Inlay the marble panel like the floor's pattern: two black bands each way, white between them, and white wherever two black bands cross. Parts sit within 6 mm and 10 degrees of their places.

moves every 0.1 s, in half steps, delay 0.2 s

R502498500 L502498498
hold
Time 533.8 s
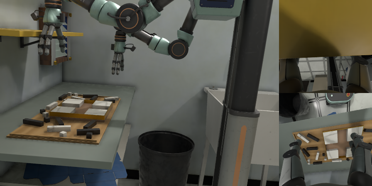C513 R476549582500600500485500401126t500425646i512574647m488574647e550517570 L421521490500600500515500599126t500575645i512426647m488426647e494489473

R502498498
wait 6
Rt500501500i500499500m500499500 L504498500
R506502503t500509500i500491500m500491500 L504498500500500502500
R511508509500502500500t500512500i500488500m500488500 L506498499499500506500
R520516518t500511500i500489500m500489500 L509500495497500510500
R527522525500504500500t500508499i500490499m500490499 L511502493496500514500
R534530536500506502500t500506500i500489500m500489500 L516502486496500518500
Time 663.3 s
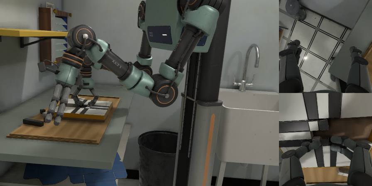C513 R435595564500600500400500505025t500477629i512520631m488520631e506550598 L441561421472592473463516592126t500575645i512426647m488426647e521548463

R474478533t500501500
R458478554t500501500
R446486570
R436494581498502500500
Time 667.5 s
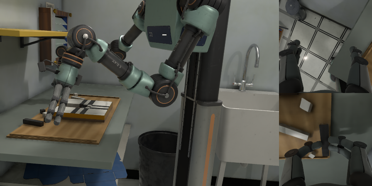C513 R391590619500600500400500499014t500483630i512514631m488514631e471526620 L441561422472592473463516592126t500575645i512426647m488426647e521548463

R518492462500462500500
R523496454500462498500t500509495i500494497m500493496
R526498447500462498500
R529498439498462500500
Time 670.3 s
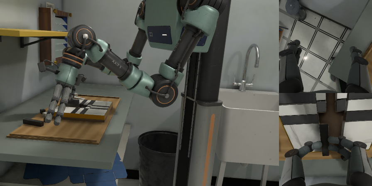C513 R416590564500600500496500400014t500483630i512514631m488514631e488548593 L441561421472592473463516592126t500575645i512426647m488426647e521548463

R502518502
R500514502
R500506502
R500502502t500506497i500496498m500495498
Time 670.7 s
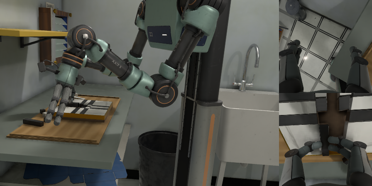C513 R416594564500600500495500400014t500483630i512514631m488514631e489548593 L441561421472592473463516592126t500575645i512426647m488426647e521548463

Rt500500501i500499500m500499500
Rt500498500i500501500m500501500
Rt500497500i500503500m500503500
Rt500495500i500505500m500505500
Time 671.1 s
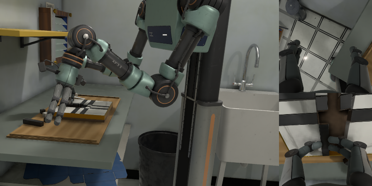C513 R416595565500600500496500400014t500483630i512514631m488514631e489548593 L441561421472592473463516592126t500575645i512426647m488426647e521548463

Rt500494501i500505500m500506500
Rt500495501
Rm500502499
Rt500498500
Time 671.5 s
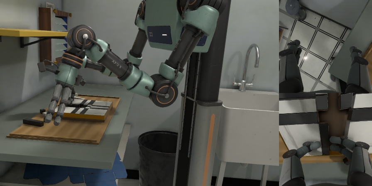C513 R416595565500600500496500400023t500479629i512519631m488519631e489548593 L441561421472592473463516592126t500575645i512426647m488426647e521548463

hold
R502494504
R503488510500502500500
R503480530500506500500t500501500
R501478559500512500500t500502500
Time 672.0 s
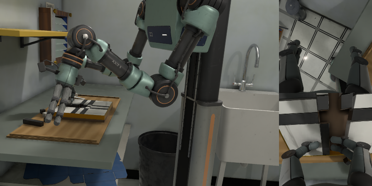C513 R416594565500600500495500400026t500477629i512520631m488520630e489548593 L441561421472592473464516592126t500575645i512426647m488426647e521548463

R499482582500518500500
R499490599500524500500
R500496607500528500500
R500498609500532500500
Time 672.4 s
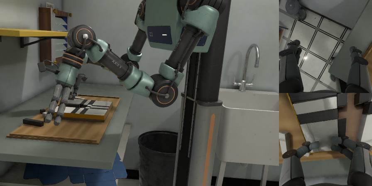C513 R415591579500600500485500401024t500478629i512520631m488520630e488543607 L441561421472592473464516592126t500575645i512426647m488426647e521548463

R500502607500530500500
R500512603500526500500
R501518583500518502500
R502518557500512502500
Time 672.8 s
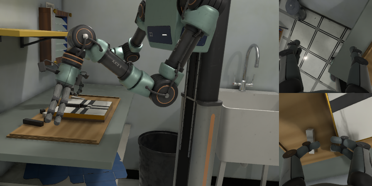C513 R415591603500600500463500407024t500479629i512520631m488520630e489528629 L441561422472592473464516592126t500575645i512426647m488426647e521548463

R503512530500506500500
hold
hold
R502498498
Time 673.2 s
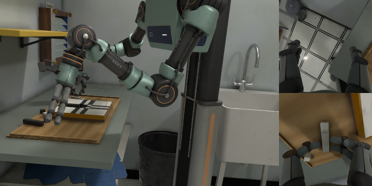C513 R414595614500600500456500410024t500479629i512520631m488520630e489521636 L441561422472592473463516592126t500575645i512426647m488426647e521548463

hold
R504502498
R504510498
R502516498
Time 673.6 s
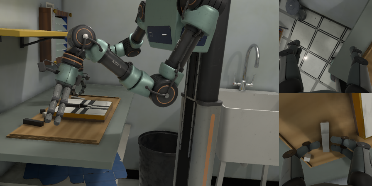C513 R414595614500600500456500410024t500479629i512520631m488520630e489521636 L441561421472592473463516592126t500575645i512426647m488426647e521548463

R502516498
R502510498
hold
hold
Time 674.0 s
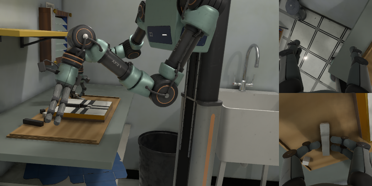C513 R415599614500600500456500410024t500479629i512520631m488520630e490524634 L441561422472592473464516592126t500575645i512426647m488426647e521548463

R502498498t500504500i500495499m500496500
Rt500505500m500495500
Ri500495500m500495500
Rt500503500i500495500m500495500
Rt500498500i500501500m500495500
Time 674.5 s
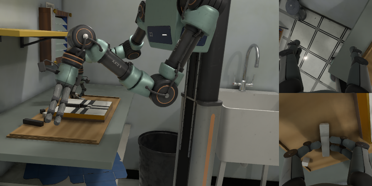C513 R415599613500600500456500410018t500481629i512517630m488518631e490524633 L441561422472592473463516592126t500575645i512426647m488426647e521548463

Rt500502498i500498498m500498498
R502496500m500499498
R502486500t500504498i500497499m500498499
R502472496
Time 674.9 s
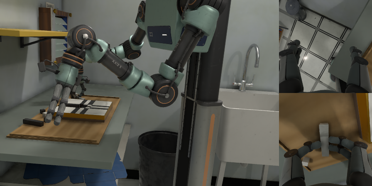C513 R415599613500600500456500410016t500481630i512515631m488514631e490524634 L441561421472592473463516592126t500575645i512426647m488426647e521548463

R504456482500498500500i500497500
R504448464500496500500t500504499i500496499m500497499
R503450434500490500500t500505498i500495498m500496498
R504460408500484500500t500506498
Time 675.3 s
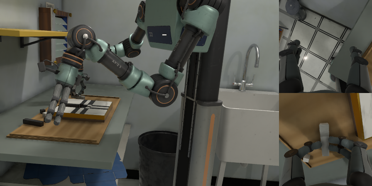C513 R415594612500600500457500410014t500483629i512514630m488514631e489521636 L441561422472592473464516592126t500575645i512426647m488426647e521548463

R504474394500476500500t500507497i500494498m500495498
R504488390500472500500i500494497
R504496390500470500500t500508496i500493497m500494498
R506500392500470500500t500509495i500492496m500493497
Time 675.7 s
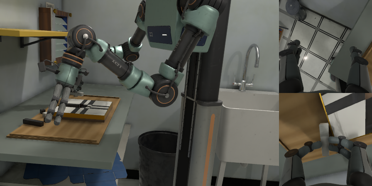C513 R415586594500600500468500405014t500483630i512514631m488514631e488530627 L441561422472592473463516592126t500575645i512426647m488426647e521548463

R506504392500474500500
R505508398500480500500
R505510424500488500500t500510494i500491495m500492496
R503510452500494500500
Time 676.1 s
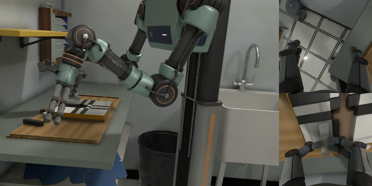C513 R416587571500600500489500401014t500483630i512514631m488514631e487545602 L441561422472592473463516592126t500575645i512426647m488426647e521548463

R502506478500496500500t500511493i500490495m500491495
hold
R502498500500500502500
hold
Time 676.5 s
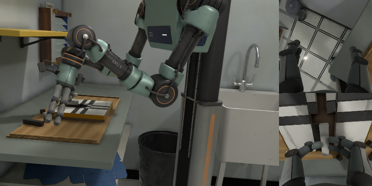C513 R416589559500600500495500400013t500483630i512514631m488514631e488549587 L441561421472592473463516592126t500575645i512426647m488426647e521548463

hold
R502502500
R502506502
R502512502
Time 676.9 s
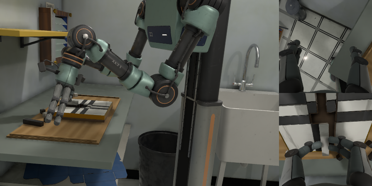C513 R416589559500600500495500400013t500483630i512514631m488514631e488549587 L441561421472592473463516592126t500575645i512426647m488426647e521548463

R502516500
R500518500
R500516504
R500510504
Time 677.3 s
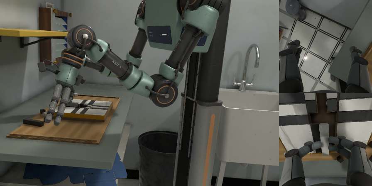C513 R416592559500600500495500400013t500483630i512514631m488514631e489550587 L441561421472592473463516592126t500575645i512426647m488426647e521548463

R500504504t500509495i500492496m500493497
Rt500503499i500497499m500498499
Rt500499500i500501500m500501500
R502500500t500497500i500502500m500502500
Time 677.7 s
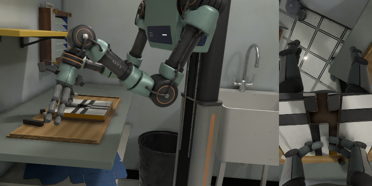C513 R416594559500600500495500400013t500483630i512514631m488514631e489550587 L441561421472592473463516592126t500575645i512426647m488426647e521548463

Rt500496500i500504500m500504500
Rt500495500i500505500m500505500
R502498500t500495500i500505500m500505500
hold
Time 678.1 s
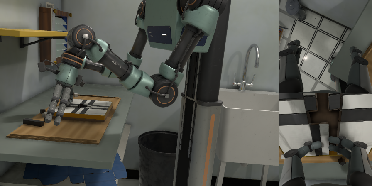C513 R415595560500600500495500400017t500481630i512516631m488516631e489550587 L441561421472592473463516592126t500575645i512426647m488426647e521548463

hold
Rt500501500
R502496498
R499492494m500500499
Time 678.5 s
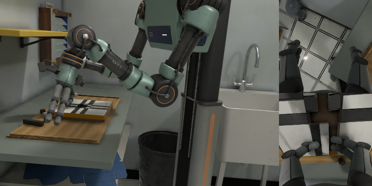C513 R415595560500600500495500400026t500477629i512520631m488520631e489550587 L441561421472592473463516592126t500575645i512426647m488426647e521548463

R496484485500502500500t500501500
R488480464500504500500
R476478441500506500500
R467486422500508500500
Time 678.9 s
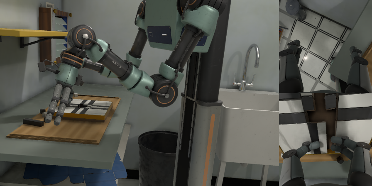C513 R414593557500600500494500400025t500478629i512520631m488520630e488550586 L441561421472592473463516592126t500575645i512426647m488426647e521548463

R460494409500512500500
R459496401500514500500
R457496399500516500500
R459498403500516502500
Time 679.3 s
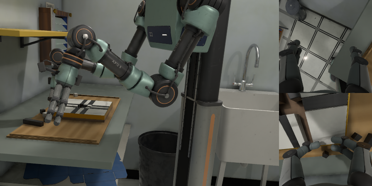C513 R406591539500600500487500401024t500479629i512520631m488520630e481548569 L441561421472592473463516592126t500575645i512426647m488426647e521548463

R458500405500516502500
R462508411500512502500
R467516422500510502500
R478520445
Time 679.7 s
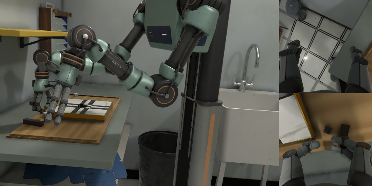C513 R397591518500600500475501403024t500479629i512521631m488520630e471538551 L441561421472592473463516592126t500575645i512426647m488426647e521548463

R488516466498504502500
R498508486
hold
hold
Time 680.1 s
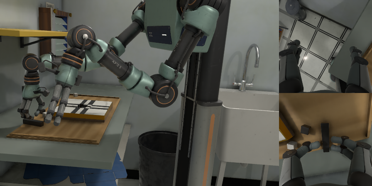C513 R392595507500600500471500404024t500479629i512521631m488520630e463529543 L441561421472592473463516592126t500575645i512426647m488426647e521548463

hold
R502500502
hold
R502502502
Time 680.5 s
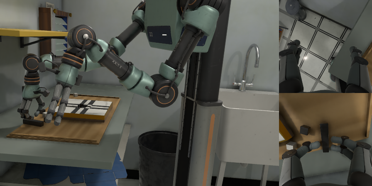C513 R392595507500600500471500404024t500479629i512521631m488520630e463529543 L441561421472592473463516592126t500575645i512426647m488426647e521548463

R502510502
R502516502
R502516500
R502510500
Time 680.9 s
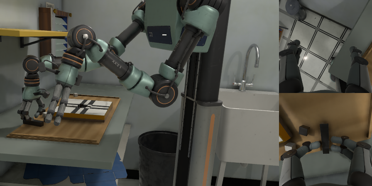C513 R392597507500600500471500404024t500479629i512521631m488520630e463529543 L441561421472592473463516592126t500575645i512426647m488426647e521548463

R502502500500500500500
R502498502
hold
Rt500505500i500494499m500495500
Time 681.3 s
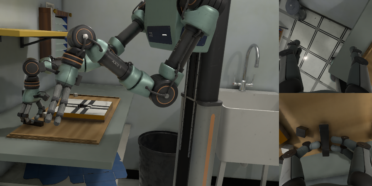C513 R392599507500600500471500404024t500479629i512521631m488520630e462528543 L441561421472592473463516592126t500575645i512426647m488426647e521548463

hold
hold
Rt500503500i500495500m500495500
Rt500498500i500499500m500500501
Rt500501498i500498499m500498499
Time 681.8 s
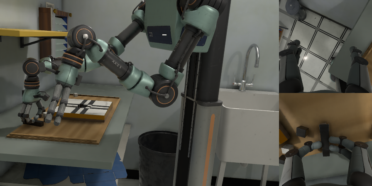C513 R392599507500600500471500404016t500483630i512516630m488516630e462528543 L441561421472592473463516592126t500575645i512426647m488426647e521548463

R504492500t500502498
R502480500t500504499i500497499m500497499
R505466509t500503499i500497499
R512450521500498500500t500504499i500496499m500497499
R525448543500494500500t500505498m500496498
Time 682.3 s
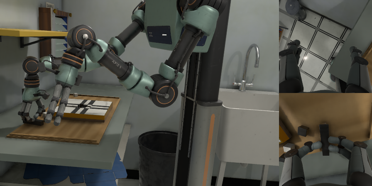C513 R392597507500600500471500404014t500483629i512514630m488515630e463528543 L441561421472592473463516592126t500575645i512426647m488426647e521548463

R537454569500492500500t500505497i500495498m500495498
R545468586500488498500t500506497
R548484596500484498500t500507496i500494497
R549496598500482500500i500493497m500494497
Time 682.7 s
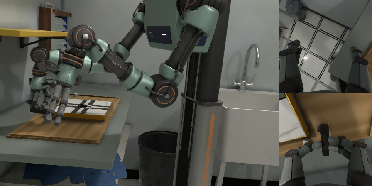C513 R398587518500600500476500403014t500483630i512514631m488514631e470536548 L441561421472592473464516592126t500575645i512426647m488426647e521548463

R550498596502482500500
R550502596502484498500t500509495m500493497
R548508594500488498500
R540512577500490500500t500510494i500492496
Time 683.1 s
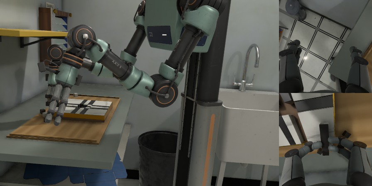C513 R408586539499600500489500401014t500483630i512514631m488514631e480546563 L441561421472592473464516592126t500575645i512426647m488426647e521548463

R528510553m500492496
R515506528500498500500
R507502509500498498500t500511493i500491495m500491495
hold
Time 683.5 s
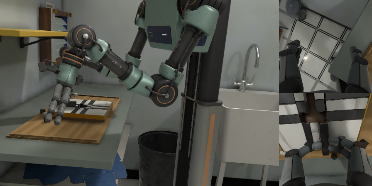C513 R415588554500600500495500400013t500483630i512514631m488514631e487550580 L441561422472592473463516592126t500575645i512426647m488426647e521548463

R502498498
hold
hold
R502500500
R500502500
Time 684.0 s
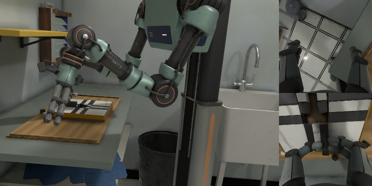C513 R416589554500600500496500400013t500483630i512514631m488514631e488550582 L441561421472592473463516592126t500575645i512426647m488426647e521548463

R500504500
R502508500t500504499i500495499m500495499
R502514500t500496506i500501504m500501504
R502518500t500498506i500500504m500500504
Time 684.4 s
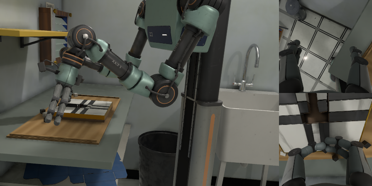C513 R415589554500600500496500400000t500493624i512506627m488506626e488550582 L441561421472592473463516592126t500575645i512426647m488426647e521548463

R502512500t500501504i500499503m500499503
Ri500501501m500501501
R502500500t500500502i500500501m500500501
Rt500499500i500498499m500498499
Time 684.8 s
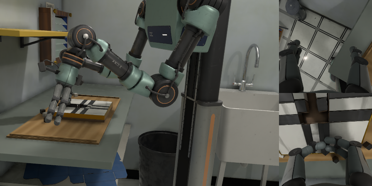C513 R415592554500600500496500400000t500493627i512506630m488506630e488550581 L441561421472592473463516592126t500575645i512426647m488426647e521547463

Rt500500499i500497499m500497499
R502500500
Rt500501500
Rt500497503i500502502m500502502
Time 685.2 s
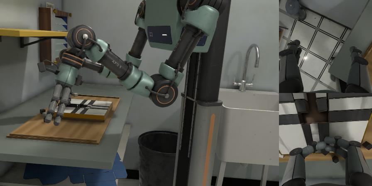C513 R415592554500600500496500400000t500493628i512506630m488506630e488550581 L441561421472592473464516592126t500575645i512426647m488426647e521548463

R502496502t500483512i500516509m500516509
R502494502t500464518i500543517m500543517
R502492502t500453517i500545514m500545514
R502492502500502500500t500460508i500533506m500533506
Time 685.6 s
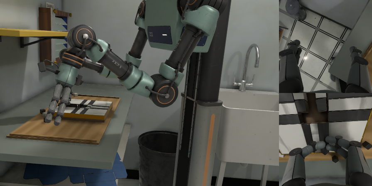C513 R415591553500600500496500400007t500489631i512513636m488513636e488550581 L441561421472592473463516592126t500575645i512426647m488426647e521548463

R502488500500504500500t500479501i500522500m500523500
R502484498500508500500t500491499i500510499m500511499
R502480498500514500500i500504500m500504500
R502482500498520502500t500500499
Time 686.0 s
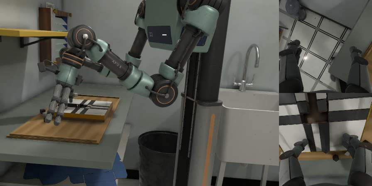C513 R415589554501600500493500400095t500443646i512555647m488556647e488550581 L441561421472592473464516592126t500575645i512426647m488426647e521548463

R502486500498526502500t500501500m500499500
R502488500500530500500
R502492500500532498500
R502494498498534500500
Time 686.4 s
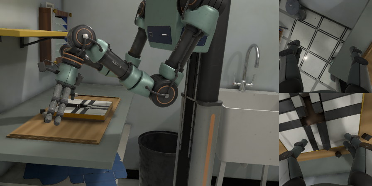C513 R415586554500600499477499403098t500442645i512557647m488557647e487550582 L441561421472592473463516592126t500575645i512426647m488426647e521548463

R502496498498536500500
R502498500498534500500
R502498500500534500500
R502498500500534500500
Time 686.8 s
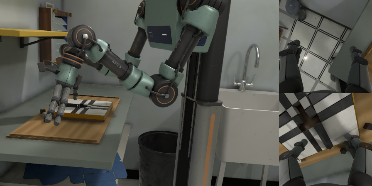C513 R415585554500600498452499412097t500442645i512557647m488557647e487549582 L441561421472592473463516592126t500575645i512426647m488426647e521548463

R502498498498534500500
R502498500498532500500
R504498500500534500500
R504498500500534500500
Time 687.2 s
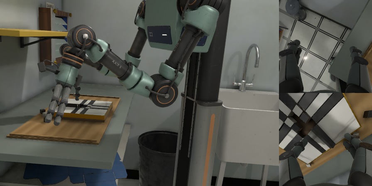C513 R415585553500600497431498427097t500442645i512557647m488557647e487549583 L441561421472592473463516592126t500575645i512426647m488426647e521548463

R502498500498534500500
R502498500498534500500
R502498500498534498500
R502498498498534498500
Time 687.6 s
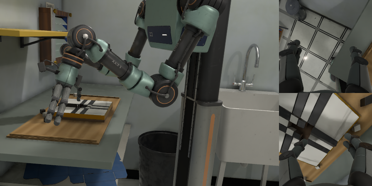C513 R415585554500600497415498448097t500442645i512557647m488557647e487549583 L441561421472592473463516592126t500575645i512426647m488426647e521548463

R502498498500534500500
R502498498500532500500
R504498500498532498500
R502498500498528498500
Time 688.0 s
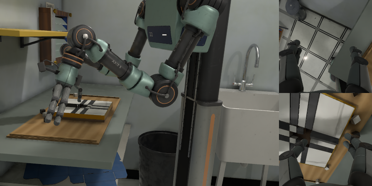C513 R416585553500600496404499471097t500442645i512557647m488557647e487549584 L441561421472592473463516592126t500575645i512426647m488426647e521548463

R502498500500522500500
R502498500500516500500
R502498500500510500500
R502498500
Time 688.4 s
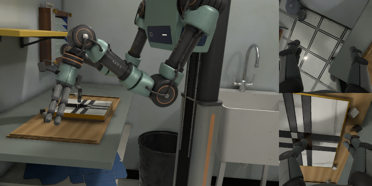C513 R416585553500600496400499490097t500442645i512557647m488557647e487549584 L441561421472592473463516592126t500575645i512426647m488426647e521548463

R502498498500502500500
hold
R502498500
hold
